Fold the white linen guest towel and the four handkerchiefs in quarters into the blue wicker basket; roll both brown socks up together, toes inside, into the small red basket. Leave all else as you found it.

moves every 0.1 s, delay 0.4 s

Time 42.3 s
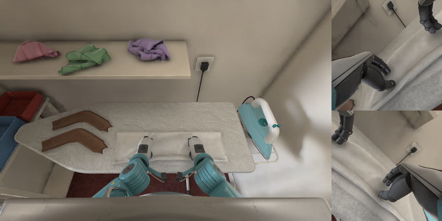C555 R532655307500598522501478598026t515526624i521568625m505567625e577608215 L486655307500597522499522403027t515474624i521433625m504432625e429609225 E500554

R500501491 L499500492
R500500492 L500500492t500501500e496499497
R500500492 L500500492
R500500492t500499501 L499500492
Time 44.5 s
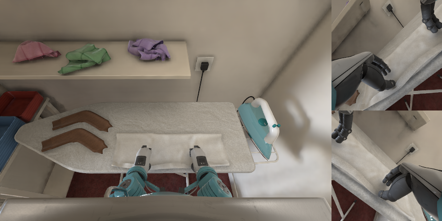C555 R533653296500598521500479598026t515527624i521567626m505567625e579604205 L485653296500598521499521402026t515474624i521433625m504432625e426607217 E500554

R500499523 L501499523
R500498525e499506523 L501498525e503503521
R500499526e499506524 L500499526e503502523
R499500526e497505523 L500499526
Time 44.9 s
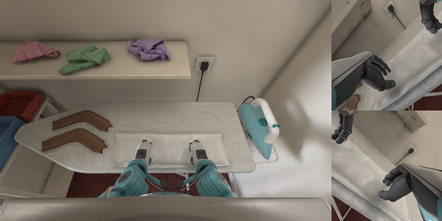C555 R532651300500598522501478598026t515527624i521567626m505567625e578606209 L485651301500598521499521402026t515474624i521433625m504432625e427608220 E500554

R499500524e496504521 L501499524
R500499522e498503519 L501500521
R500501519e504501521 L500502519
R500506515e508500520 L500506515
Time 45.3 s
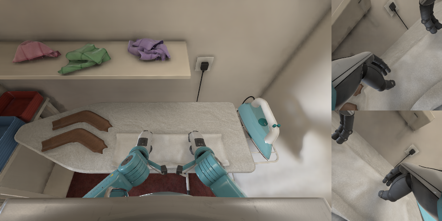C555 R532650312500598521501479598026t515527624i521567626m505567625e577608218 L486650313500598521499521402026t515474624i521433625m504432625e429609229 E500554

R501511511e505499514 L500510511
R500511507e501500507 L500511507
R500508504 L500509505
R500505502
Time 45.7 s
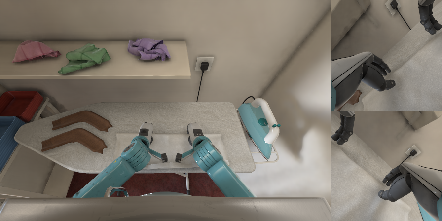C555 R532650321500598521501479598026t515527624i521567626m505567625e576610228 L486650321500598521499521402026t515474624i521433625m504432625e432610237 E500554

hold
hold
hold
hold
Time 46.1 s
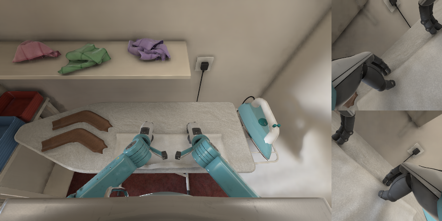C555 R532655324500598521501479598026t515527624i521567626m505567625e577610232 L486655325500598521499521402026t515474624i521433625m504432625e433610239 E500554

R500500503 L500501503
R501500506 L500501506
R501500508501500500500 L500500507
R500500507 L500500507
R500500507 L500500507
R500500507 L500500508
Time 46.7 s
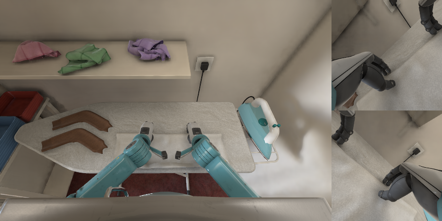C555 R532655324500598521501479598026t515527624i521567626m505567625e577610233 L486655325500598522499522402026t515474624i521433625m504432625e433610239 E500554

R500500507 L500500508
R500500506 L500500506
R500500504 L500500503
L500500501501500501500
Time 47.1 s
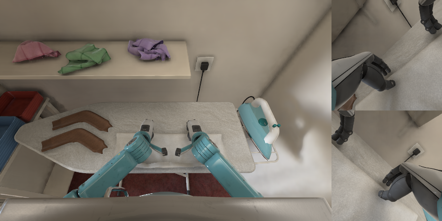C555 R532655328500597522501478597026t515527624i521567626m505567625e577610235 L486655328500598521499521402026t515474624i521433625m504432625e434609242 E500554

hold
L500500500500500500500
hold
hold
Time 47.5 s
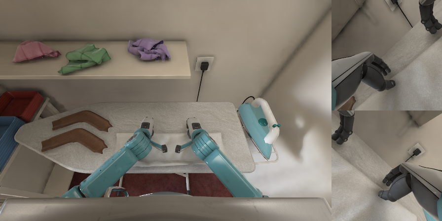C555 R533655331500597522501478597026t515526624i521567626m505567625e576610237 L486655331500598521499521402026t515474624i521433625m504432625e434609244 E500554

hold
R501497499499497500500t500496500i500504500m500504500 L499497500499503500500t500504500i500496500m500496500
R503493497499495500500t500494500i500506500m500506500 L499493500499505500500t500506500i500494500m500495500
R505489496498492500500 L498488501499508500500t500505500m500495500
R505487493497489500500 L497486502498511500500
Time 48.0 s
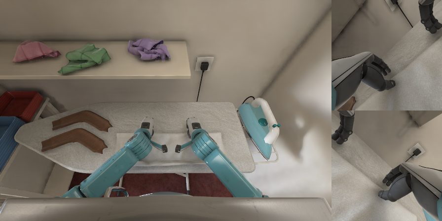C555 R533655331500597522501478597026t515526624i521567626m505567625e576610237 L486655331500598522499522402026t515474624i521433625m504432625e435609244 E500554

R504487491497486500500 L498487502497514500500
R502490489497484500500 L499490501497516500500
R500493487497483499500 L500493500497516501500
R499496486497484498500 L502496500497516501500
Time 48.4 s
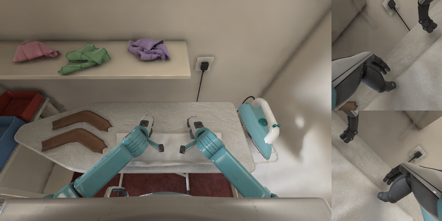C555 R534651329498598520492480598036t515521624i521572626m505573625e581609238 L485651331502598520490521403037t515479624i521428625m504427625e431608245 E500554

R497497484497484499500 L503497500497516501500
R495497483498484499500 L504497500497517501500
R494498482498483499500 L506497500497517502500
R494498482497483499500 L507498499497516502500
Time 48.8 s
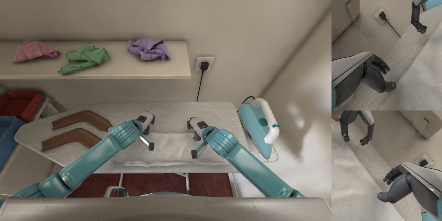C555 R534648325496599516471483594037t515521624i521573626m505573625e593604240 L485648331504599516470517406037t515479624i521427625m504427625e422605251 E500554

R493498482497484499500 L508499499497516501500
R492499482497484498500 L509499499498517501500
R491499483497484498500 L509498499498517501500
R490499484497484499500 L509499499497516501500
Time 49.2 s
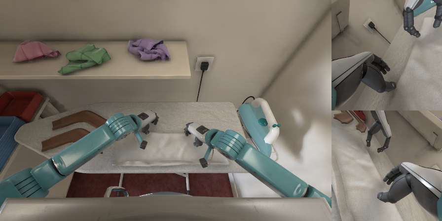C555 R532646316495599511446488583037t515521624i521573626m505573625e602600243 L488646331505599510445511417037t515479624i521427625m504427625e416600259 E500554

R489500485497483499500 L510500499497516501500e500487521
R488501486498483499500 L511500498498516502500e503488520
R485503487498484498500 L512502498499516502500
R482505488499484498500 L515505496499517501500
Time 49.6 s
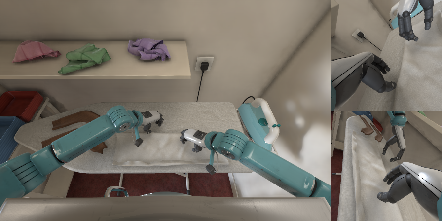C555 R528646308495600506427493568037t515521624i521573626m505573625e607595247 L491646330505600506426507433037t515479624i521427625m504427625e414595267 E500554

R479507488499483499500 L517508496499517501500
R477509489499484499500 L519509496499516502500
R477510491499485498500 L519510495499514502500
R479509492499487498500 L516509496499513501500
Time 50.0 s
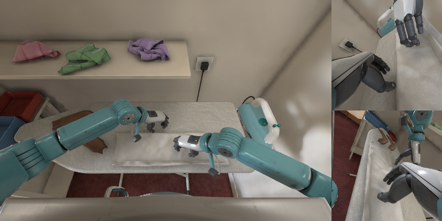C555 R522647302497600502412496548037t515521624i521573626m505573625e608593253 L496646329503600502412504453037t515479624i521427625m504427625e415590275 E500554

R484507494499491499500 L512507497499510501500
R489505496500494500500 L509505498500506501500
R494502498500496500500 L505503498500503500500
hold
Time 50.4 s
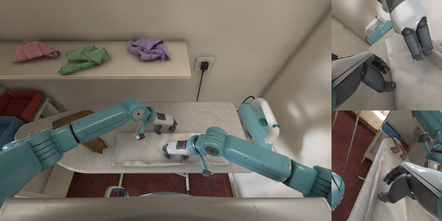C555 R513651297499600500403499526037t515521624i521573626m505573625e601595259 L504651327501600500403501475037t515479624i521427625m504427625e423588281 E500554

hold
L500500501
hold
R500501500 L500500500
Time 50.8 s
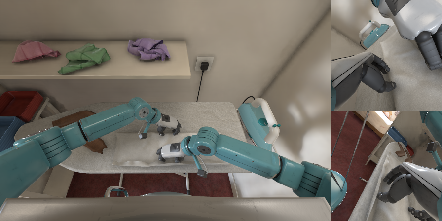C555 R509652296500600500402500518037t515521624i521573626m505573625e597596263 L507652326500600500401500484037t515479624i521427625m504427625e428588283 E500554

R500504500 L500503500
R500507500 L500507500
R500508500500501500500 L500509499
R500508500 L500508499501500501500
hold
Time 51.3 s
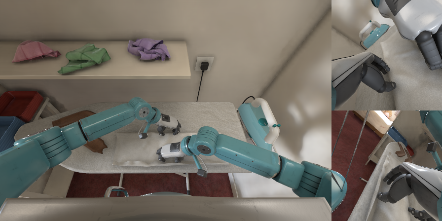C555 R509652296500600500402500518037t515521624i521573626m505573625e597596263 L507652326500600500401500483037t515479624i521427625m504427625e428588283 E500554

L500501500
hold
hold
R500501499i500500499
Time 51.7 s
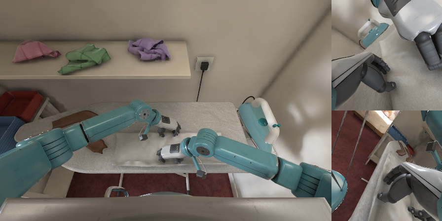C555 R509656296500600500402500519037t515521624i521573626m505573625e596597262 L507656326500600500401500483037t515479624i521427625m504427625e429589282 E500554

R500502500 L500501500
R500502500 L500503500
R500502500 L500503500
R501503500 L500504500
hold
R501503500t501500500
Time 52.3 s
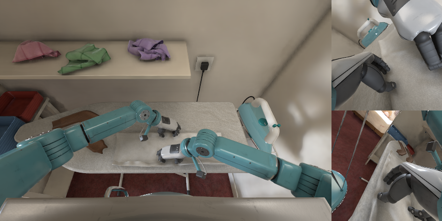C555 R509656296500600500402500519038t515520624i521573625m505573625e596597262 L507656326499600500401499483037t515479624i521427625m504427625e429589282 E500554

Ri499501501
Li500499501
Lt500499500
Li500498501
Rt501501500i500498500m500499500 Lt500497500i500501500m500501500
Rt501505500i500495500m500495500 L499503500t500494500i500505500m500505500
hold
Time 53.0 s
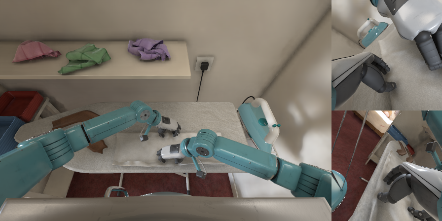C555 R509656296500600500402500518038t515520624i521573625m505573625e596597262 L508656327500600501401500483038t515480624i521428625m504427625e429590283 E500554

Rt500505500i500494500m500495500 Lt500494500i500505500m500505500
Rt500505500i500494500m500495500 Lt500495500i500506500m500505500
Rt500505500i500493500m500495500 Lt500495500i500507500m500505500
Rt500505500i500493499m500495500 Lt500494500i500502500m500505500
Rt500505500i500492499m500495500 Lt500495500m500505500
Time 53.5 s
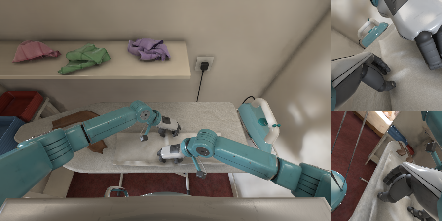C555 R509656296500600500402500518032t515522624i521571626m505569625e596597262 L508656327500600501401500483031t515476625i521430626m504431625e429590282 E500554

Rt500506500i500498499m500495500 Lt500495500i500501499m500505500
Rm499495500 Lt500494500m500505500
Rt500507500m499495500 Lt500494500m500505500
Rt500501499m500495500 L499504500t500493500m500506500
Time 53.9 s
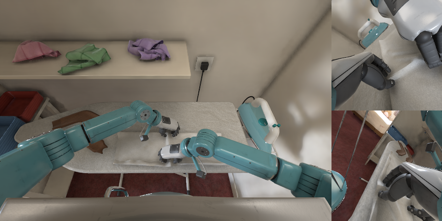C555 R509656296499600500402499519025t515526625i521567626m505564625e596597262 L508656327500600501401500483023t515472625i521432626m504436625e429590282 E500554

R500503500m500495500 Lt500498499m500506500
Rm500495500 Lm500506500
R500502500m500495500 L500503500m500506499
R500502500m500494500 Lt500497499m500502499
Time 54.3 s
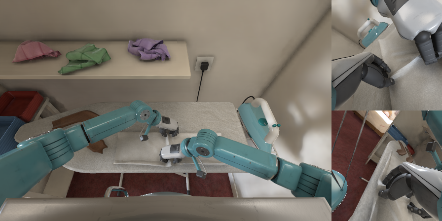C555 R509656296500600500402500519018t515528625i521565625m504558625e596597262 L507656327500600501401500483016t515468625i521432626m504442626e429589283 E500554

Rm500494499 Lt501487497i500506499m500503498
R500503500t501511498i500495499m500497498 Lt502476492i499513496m501506496
R500503500t502523493i500487496m501494496 L498503500t503468486i499519493m501510494
Rt504533488i499481493m501492495 L499503500i499515494m501510495
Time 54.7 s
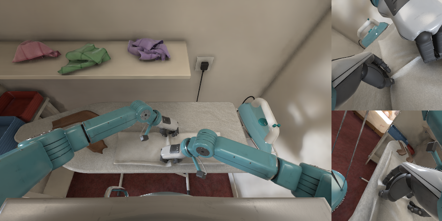C555 R509656296500600500402500519016t515527624i521565625m504552626e596597262 L508656327500600501401500483012t515468625i521433625m504448626e429589283 E500554

Ri499484494 L499503500
R500502499m501492496 Lm500510495
Rt503521490i500487495m501491496 Li500513495
R500503500t503522490i500486495 L499504500m500511495
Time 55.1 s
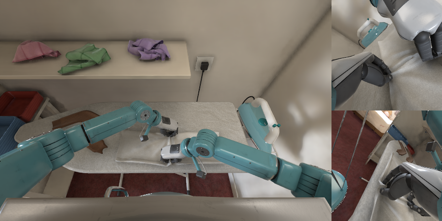C555 R509656296500600500402500519000t516539622i521557623m504547624e596597262 L508656326500600501401500483000t517456622i520442623m505449624e429590282 E500554

Rm499490495 Lm500511495
R500504498499500500500i499486494
Rt501524489i499485494m499490495
R501503499t502524489
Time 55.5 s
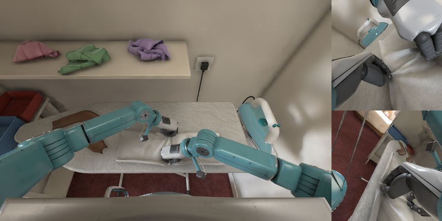C555 R509656296500600501402500519000t517540622i521556623m507547625e596597262 L508656326500600501401500483000t517456622i521442623m505449625e429590282 E500554

L498503500t502477488
Rt502525489i500484493
Li499513495
Rt502525488
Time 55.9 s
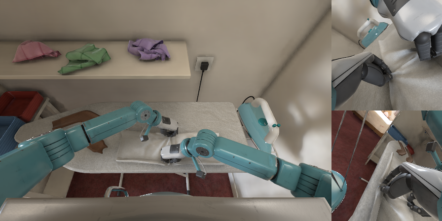C555 R509656296500600500402500519000t517540622i520555624m504543623e596597262 L508656327500600501401500483000t517456622i521442623m505450625e430590283 E500554

Ri499483493 L498504500
hold
Rt502525488
Ri500483492
R501503499
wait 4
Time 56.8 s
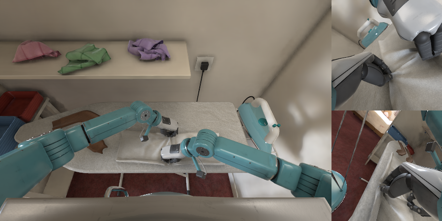C555 R509656296499600500402499519000t517541623i519556624m505543624e596597262 L508656326500600501401500483000t517456622i521442623m505450625e430590282 E500554

hold
L498503500
R501501499 L498501500
R501498499 L498498500
R501494498 L498494500
R500490498 L499490500
R500487498 L499486499m500510495
R500485497 L499485499499500500500
R500484498 L499484499i499514494m501510495
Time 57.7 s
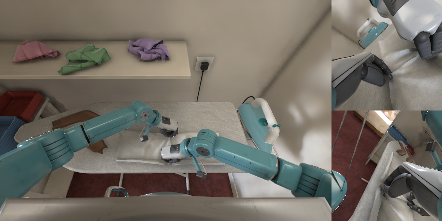C555 R509656296500600500402500518000t516541623i517556624m505543623e596597262 L507656326500600500401500483000t517456622i521442623m505450625e429589282 E500554

R500485498 L500484499t502476488
R500486498 L500486499
R500488498 L499488499
R500491498 L499491499m501509495
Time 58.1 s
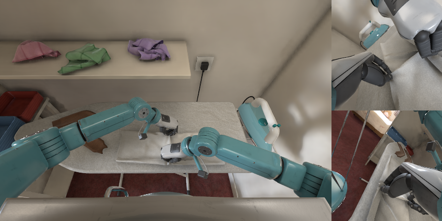C555 R509650295500600500402500519000t516541623i517556624m505541623e598596262 L507651326499600500401499483000t517456622i521442623m503453624e427588283 E500554

R500494499 L500494499
R500497499 L500497500i499515494
hold
hold
